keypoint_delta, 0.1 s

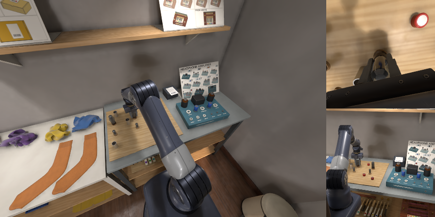R -231 674 579, 0 100 0, 88 0 48, 30. Base. Camera 1567, 0 72 70, 100 0 0

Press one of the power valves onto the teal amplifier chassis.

R515470500509500506490500496 B500500500
